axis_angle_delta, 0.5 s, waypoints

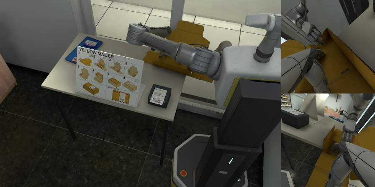R 412 152 813, -25 2 -97, 28 96 -5, 104, tips 7 -26 126, 25 127 125, 7 129 125, -12 130 121. L 521 371 795, 10 -1 -99, 22 97 1, 104, tips 7 25 126, 24 -132 122, 7 -130 121, -11 -130 121. Base. Camera -788 406 2090, 61 8 -79, 12 -99 -1

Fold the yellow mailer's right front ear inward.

right position: 1.0 3.6 -0.1; rotation: 0.13 -0.03 0.99 3.2; thumb: 0.0 -0.1 -0.1; index: 0.0 0.3 -0.1; middle: 0.0 0.0 0.0; ring: 0.0 0.0 0.0
left position: -0.2 0.1 -1.6; rotation: 0.91 0.35 0.20 1.5; thumb: -0.1 -1.1 0.4; index: 0.0 0.9 0.4; middle: 0.0 0.1 0.2; ring: 0.0 0.0 0.0
base: 0.0 0.0 0.0
